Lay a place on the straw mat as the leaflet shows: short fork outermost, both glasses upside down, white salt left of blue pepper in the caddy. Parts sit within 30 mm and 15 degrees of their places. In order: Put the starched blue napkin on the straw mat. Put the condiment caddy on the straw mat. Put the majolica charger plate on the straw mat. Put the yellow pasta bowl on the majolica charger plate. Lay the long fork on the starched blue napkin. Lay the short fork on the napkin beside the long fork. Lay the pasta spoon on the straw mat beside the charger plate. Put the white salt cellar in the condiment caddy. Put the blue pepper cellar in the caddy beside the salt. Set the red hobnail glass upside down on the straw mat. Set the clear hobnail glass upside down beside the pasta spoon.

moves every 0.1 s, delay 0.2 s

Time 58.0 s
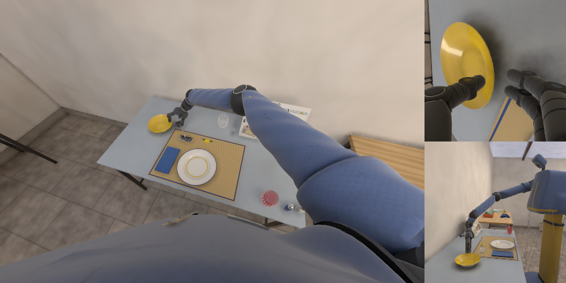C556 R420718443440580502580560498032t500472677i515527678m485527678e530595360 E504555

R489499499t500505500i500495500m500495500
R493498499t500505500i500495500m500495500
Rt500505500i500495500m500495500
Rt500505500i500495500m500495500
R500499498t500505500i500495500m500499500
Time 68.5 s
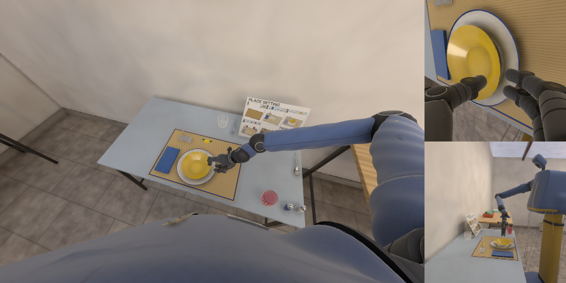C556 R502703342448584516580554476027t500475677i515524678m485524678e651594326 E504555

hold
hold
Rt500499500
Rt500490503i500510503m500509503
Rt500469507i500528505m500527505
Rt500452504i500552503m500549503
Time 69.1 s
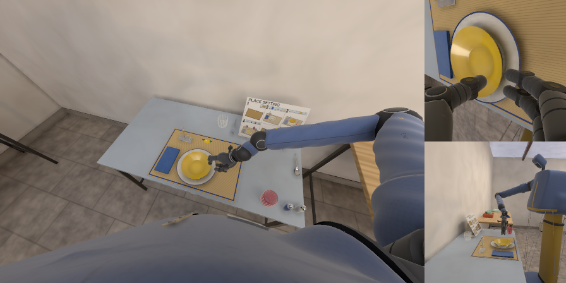C556 R503702342448584516581554476032t500472677i515526679m485526679e651592326 E504555

Rt500450497i500552497m500550498
Rt500465494i500534495m500534496
Rt500481495i500518495m500521495
Rt500491497
hold
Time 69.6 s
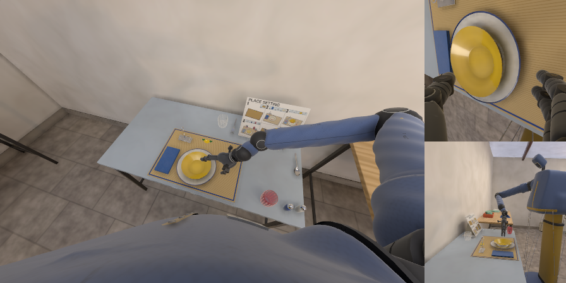C556 R503702342448584516581554476148t500413678i515585680m485583680e651592326 E504555

R499497499499501500500t500503500i500496500m500496500
R500488499498505501500t500512500i500488500m500488500
R500476500496510501500t500512500i500489500m500488500
R501461500494518502500t500510499i500490499m500490499
R502449502492524502500t500507499i500490499m500489499
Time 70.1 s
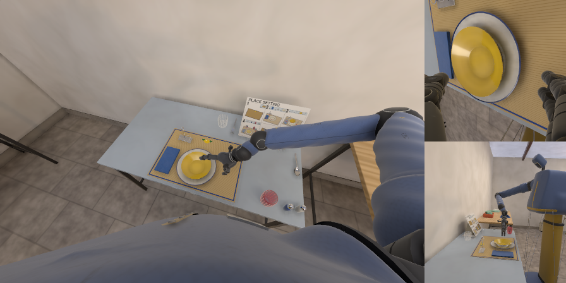C556 R503699342448584517579554471141t500417677i515581679m485581679e652591326 E504555

R503444502491527502500t500506500i500489500m500489500
R502445504490527503500t500506500i500488500m500488500
R503450506490528503500t500507500i500488500m500487500
R504453507491529503500t500508500i500488500m500488500
R504455509491530504500t500508500i500488500m500488500
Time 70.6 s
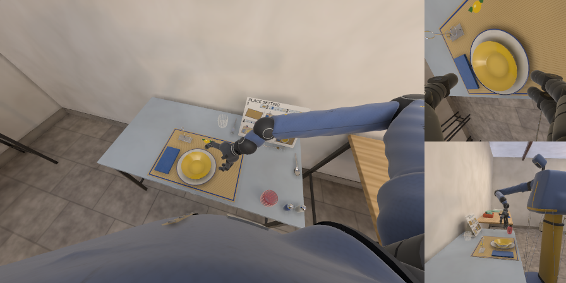C556 R505671344454585526550550429109t500430677i515562678m485561678e652576331 E504555

R505458511491530505500t500509500i500489500m500489500
R506462513491530505500t500509500i500495500m500495500e490458514
R507466515491531505500t500510500i500496500m500496500e488457514
R507469517491532506500t500510500e488460511
R508473519491533506500t500503500i500499500m500499500
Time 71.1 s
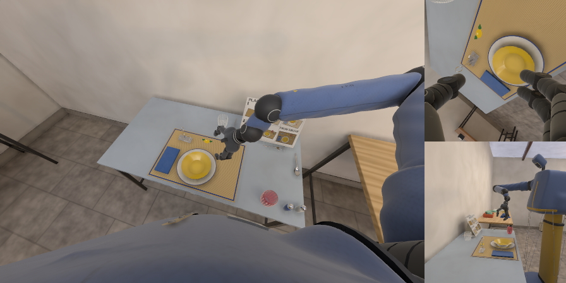C556 R509652350461585535505540409084t500442677i515549678m485548678e646556339 E504555

R509478521492533506500t500504500i500494500m500494500
R509481523493532507500t500502500i500499500m500499500
R510486524493533507500t500506500i500496500m500496500e495481503
R510490525493532507500t500513498i500492499m500492499e495483503
R510493527494532508500t500501500i500502500m500502500e494487503
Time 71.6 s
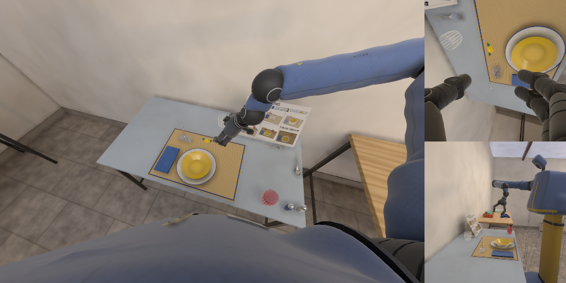C556 R515639361472587542448523418072t500450677i515545678m485544678e641540342 E504555

R511498528495533508500i500504500
R512499529495533508500
R512504531496532508500e496501503
R513508533497532509500e494496503
R513511535497533509500e495497503
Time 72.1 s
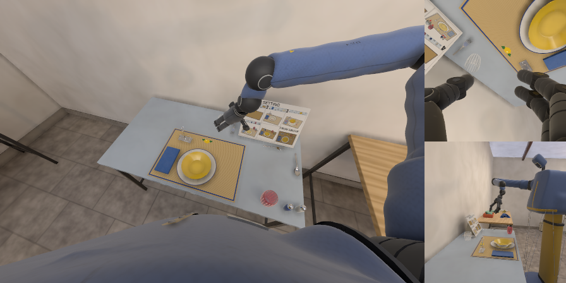C556 R521639376485588545408505460071t500452677i515546678m485546678e637538344 E504555

R513514538497533509500
R514518541498533509500
R515523544499532509500
R515528545499532509500e494524506
R515532547500531509500e492525507
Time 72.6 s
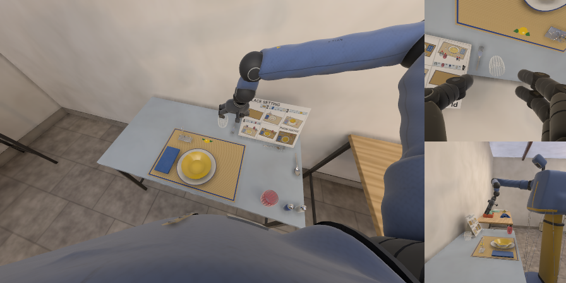C556 R529647396497589545402488518071t500452677i515546678m485546678e634541347 E504555

R514535547501530508500
R514537546501527507500
R513537545501525507500
R513538544502523507500e486530506
R513540543502522506500
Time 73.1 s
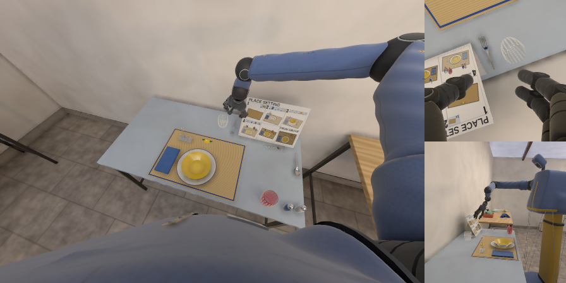C556 R538668423508590542431475568071t500452677i515546678m485546678e627556351 E504555

R512540542502520505500
R511542542502519505500
R511543542503518505500e478534506
R511543541503517505500e475533506
R510542540503516504500e472533506
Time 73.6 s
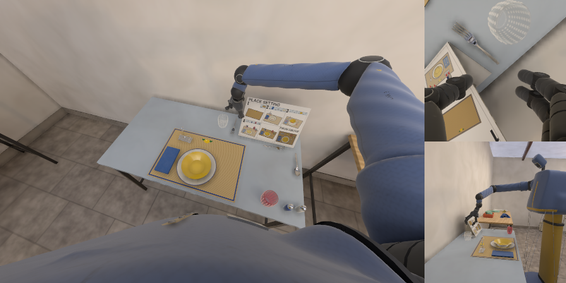C556 R545688444514591539461469587071t500452677i515546678m485546678e616571355 E504555

R510540537503515504500e469534506
R509534532503512503500
R506525524502509502500
R502515514502505501500
R500505506502502501500
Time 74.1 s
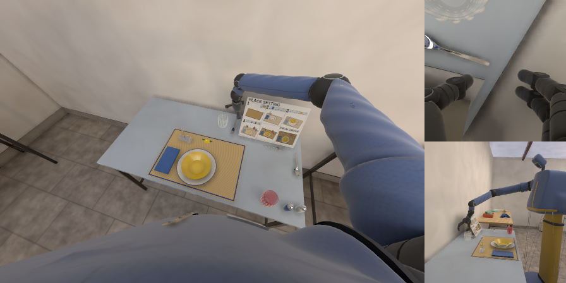C556 R551709463518591536488465593071t500452677i515546678m485546678e602585358 E504555

R500500500
hold
hold
hold
hold
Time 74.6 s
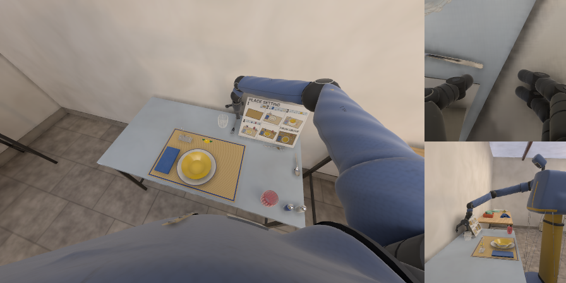C556 R552711466518591537492464593071t500452677i515546678m485546678e601587358 E504555

R498498499
hold
hold
hold
R499499499
R500501498
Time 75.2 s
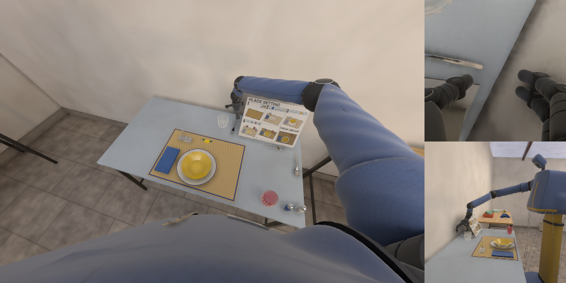C556 R551711466518591537492464593071t500452677i515546678m485546678e601587358 E504555

R501503497500500499500
R502503496
R501503496
R502503497
R501503497
R501503497
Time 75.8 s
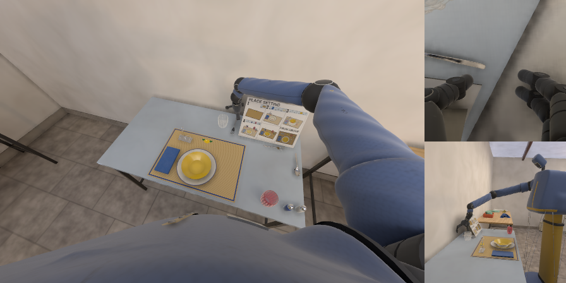C556 R553714465519591537491464593071t500452677i515546678m485546678e601589357 E504555

R501503497
R501503497
R500504498
R500504498
R500504498
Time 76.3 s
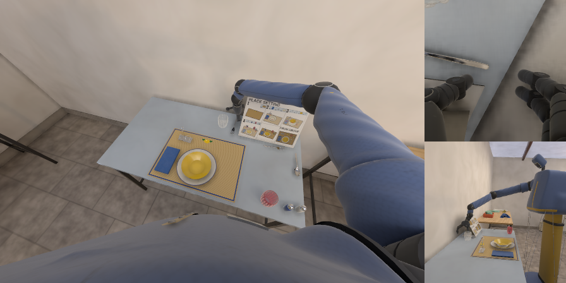C556 R553716464519591537491464593071t500452677i515546678m485546678e602590357 E504555

R500504498
R499505499e492503502
R499504499
R499504499
R500504498
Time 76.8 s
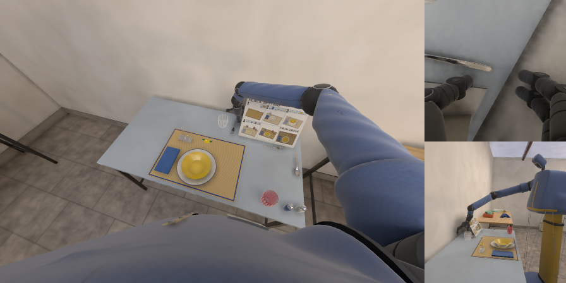C556 R553719464519591537491464593071t500452677i515546678m485546678e601591357 E504555

R499504499
R499498499
Rt500499500
hold
hold
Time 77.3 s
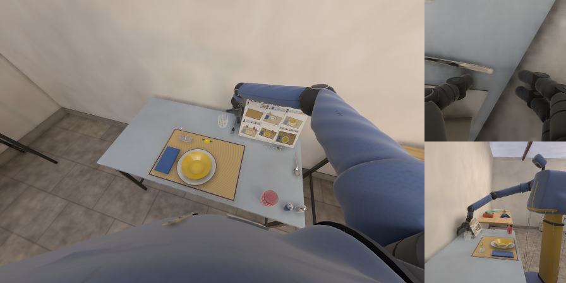C556 R554720464519591537491464593071t500452677i515546678m485546678e600592357 E504555

hold
hold
R494498501
R488497503
R483497504
R481498505
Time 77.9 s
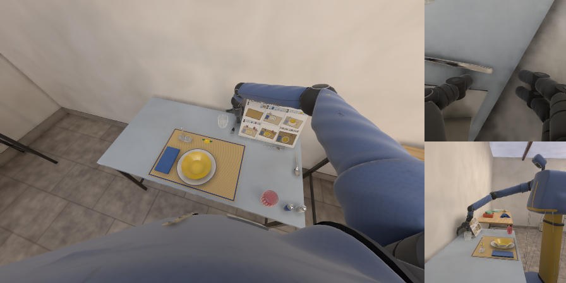C556 R552720464519591537491464593071t500452677i515546678m485546678e599592357 E504555

R479498505
R480498505
R483498504
R485497503e480501505
R493492501
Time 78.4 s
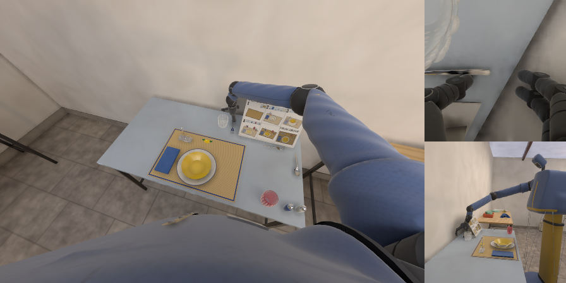C556 R543720467519591537491464593071t500452677i515546678m485546678e590594359 E504555

R498486500
R502481498
R500477498
R498477499
R496482500
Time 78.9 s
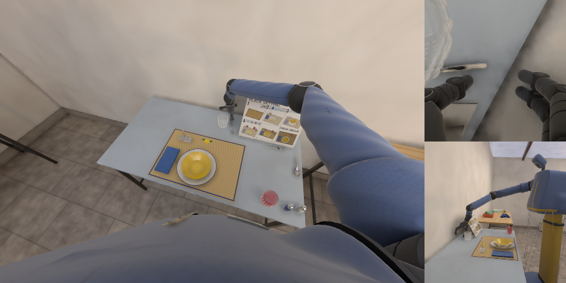C556 R541715467519591537491464593071t500452677i515546678m485546678e591589360 E504555

R496490500
R498496500
hold
hold
hold
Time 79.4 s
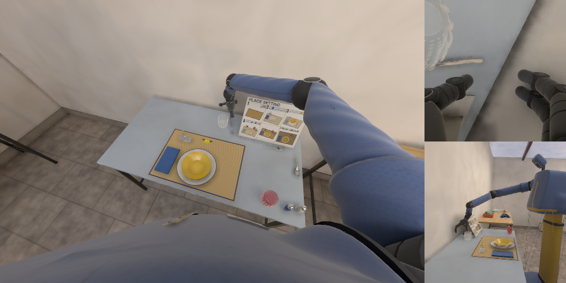C556 R540709468519591537491464593071t500452677i515546678m485546678e591587361 E504555

hold
R500498498
hold
hold
R499498499
hold
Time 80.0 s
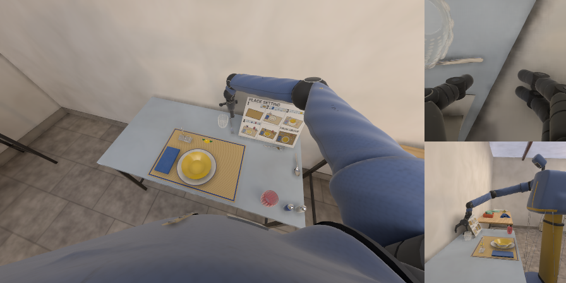C556 R540709468519591537491464593071t500452677i515546678m485546678e592587361 E504555

hold
R499494499499495498500t500506491i500492487m500492487
R499490499497488495500t500511486i500488482m500488482e495488504
R499485499495480493500t500511484i500489485m500490485
R499481498493473492500t500509490i500490493m500490493
R500480498492469491500i500490498m500490498
R500480499492468490500t500503499i500494500m500493500
R498482498492468490500t500503500i500495500m500495500e493476506
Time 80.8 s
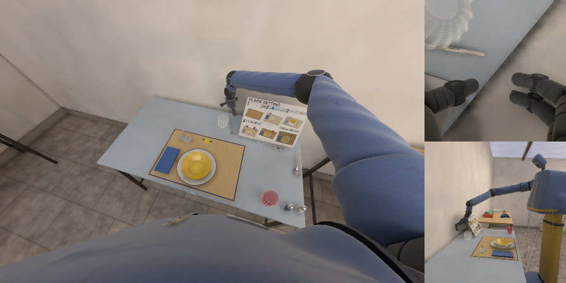C556 R541702467516592536453475585038t500468659i515528660m485528660e594577362 E504555

R498482498492468491500t500506500i500496500m500496500e494475505
R499484498493468491500t500506500e495478504
R500486498493467491500t500505500e495481503
R499488497493467492500t500504500e493483504
R499488498493467492500t500501499i500498500m500498500e491483504
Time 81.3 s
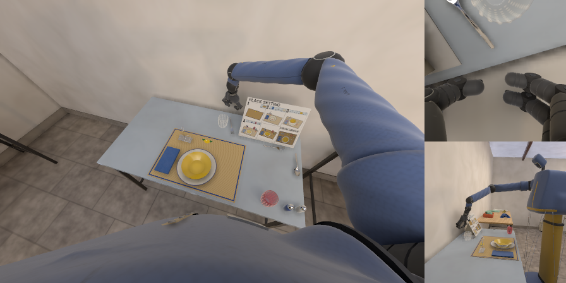C556 R540695467513594532414494550026t500474659i515522660m485522660e593564364 E504555

R499490497493467492500t500501500i500500501m500499500e491485503
R499491498494467492500t500502499i500498499m500498499e489486504
R499493498494467492500t500501500i500501500m500501500e489486503
R499494497495467492500e488487504
R499496496495467493500i500501501
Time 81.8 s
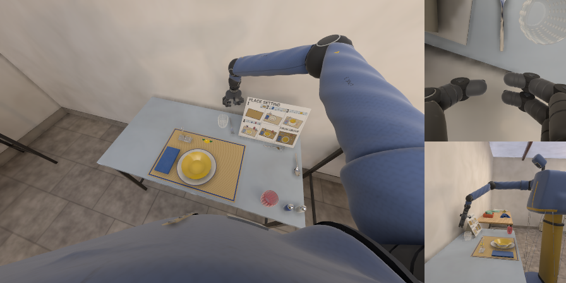C556 R540690466508596527402512486021t500477658i515521659m485520659e590553366 E504555

R499494498495467493500e493498502
R499499496495467493500e495506502
R499499497495466494500e496507501
R499499498495466494500
R499502497495466494500
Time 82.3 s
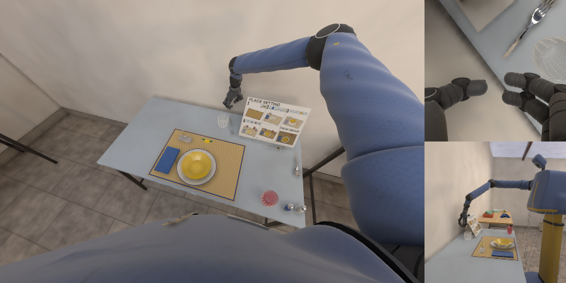C556 R540690465505597522430519431022t500477658i515522660m485522660e588551366 E504555

R498501497496466494500
R498502496496466495500e498516501
R499504496496466495500e501523499
R502508496496466496500e499522500
R498508497497466496500e493516501
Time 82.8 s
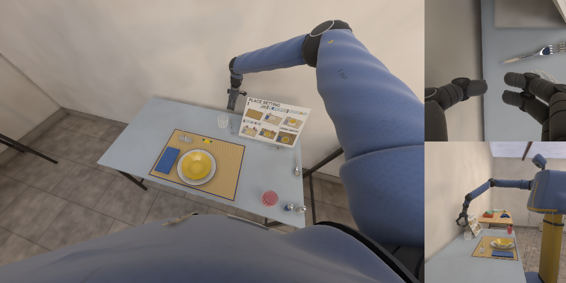C556 R540691464503599517479517404022t500477658i515522660m485522660e587552367 E504555

R498507497497466496500e491516502
R498509496497466496500e490520502
R499511497497466496500e487517502
R499515496497466496500e486521502
R499515497497465497500e486523502
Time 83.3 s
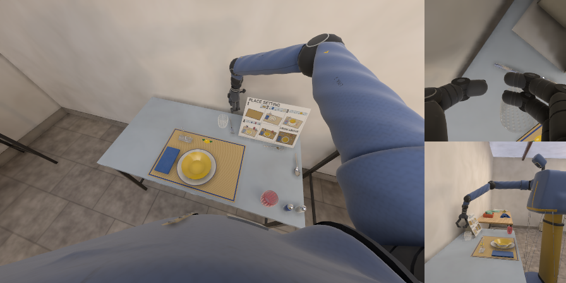C556 R540698462501599511546509412022t500477658i515522660m485522660e584559367 E504555

R500515497497466498500e484521502
R499518496497465498500e480523502
R498521497497466498500e477526501
R499524497497466498500e476530500
R498525497498467498500e475532500
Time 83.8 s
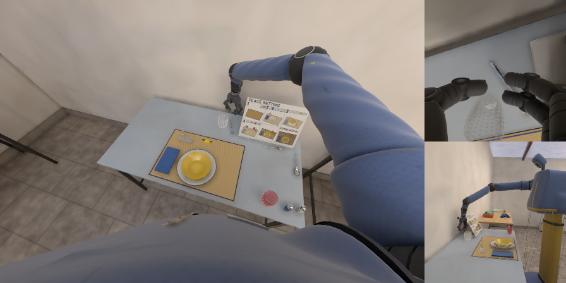C556 R539708461500600505589502455022t500477658i515522660m485522660e578568367 E504555

R499523497498470498500e474531497
R499519496498476499500
R499513497499483500500
R500504499500492500500
hold
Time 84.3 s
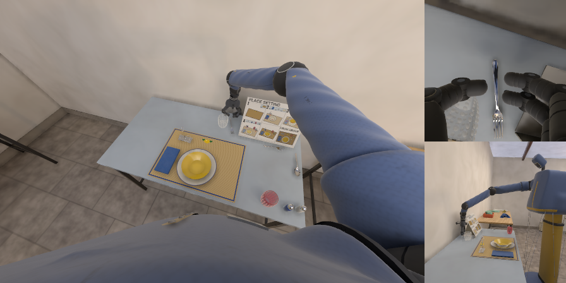C556 R539718460500600500600500499022t500477658i515522660m485522660e569577366 E504555

R499498499500500499500
hold
R499499498
hold
hold
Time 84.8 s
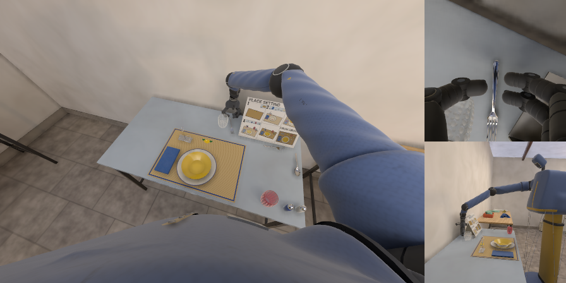C556 R539719460501600500600499504022t500477658i515522660m485522660e568578367 E504555

hold
R500499497
hold
R500498498
hold
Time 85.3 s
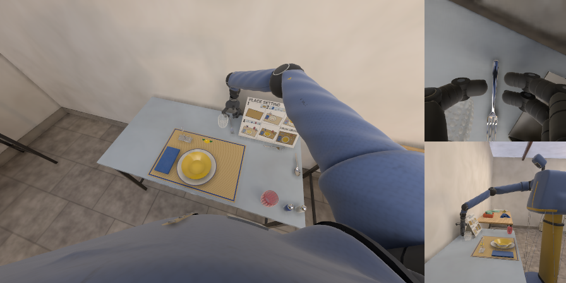C556 R540719460501600500600499504022t500477658i515522660m485522660e569578366 E504555

hold
R499500499
R500502499500500501500
R500504500
R501504500
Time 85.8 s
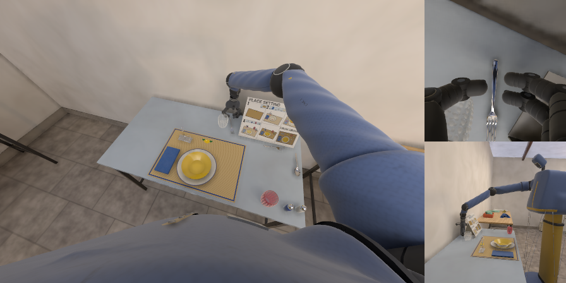C556 R539719460501600500600499504022t500477658i515522660m485522660e568579366 E504555

R500504499
R501504499
R500504499
R500504499
R500504499
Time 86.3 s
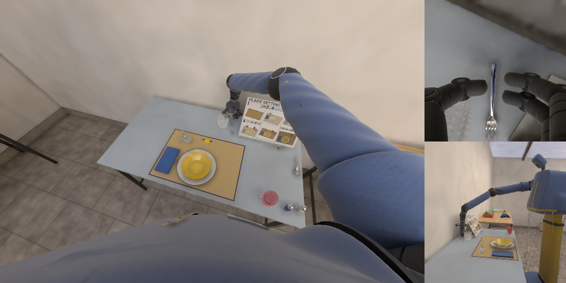C556 R540723461500600500600500504022t500477658i515522660m485522660e566582366 E504555

R499504498
R499504498
R499504498
R499505498
R499504498
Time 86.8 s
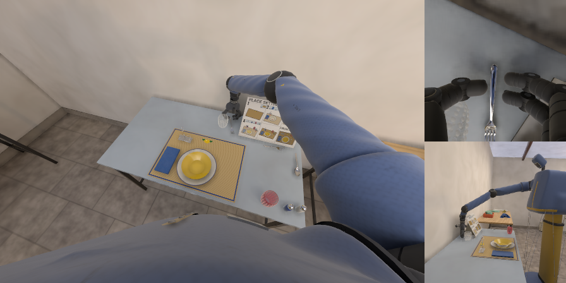C556 R540725461500600500600500504022t500477658i515522660m485522660e564585365 E504555

R500504498
R500503498
R500504498
R500504498
R500505497
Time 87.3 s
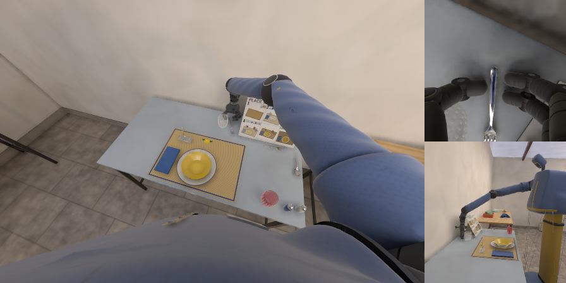C556 R540728461500600500600500504022t500477658i515522660m485522660e561588365 E504555

R499504497
R499497498
R499497497
hold
hold
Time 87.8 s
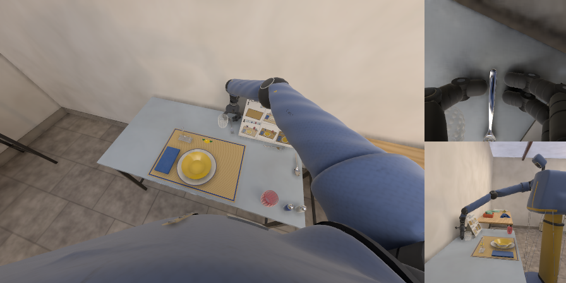C556 R540729462500600500600500504022t500477658i515522660m485522660e560589365 E504555

hold
hold
Rt500503501i500496500m500497501
Rt500505500i500495499m500495500
Rt500505500i500495500m500495500
R499498497t500504500i500495500m500495500
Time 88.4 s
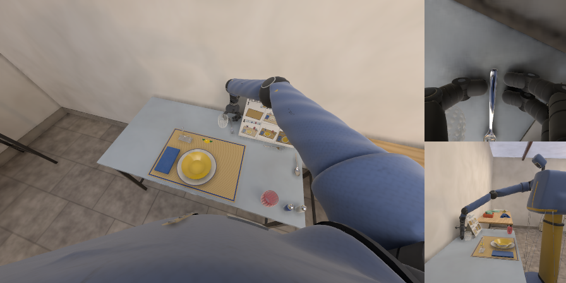C556 R540730461500600500600500504015t500481658i515518660m485518660e561589364 E504555

Rt500503500i500495500m500495500
Rt500503500i500495500m500495500
Rt500503500i500495500m500495500
Rt500504500i500495500m500495500
Rt500499500i500499500m500495500
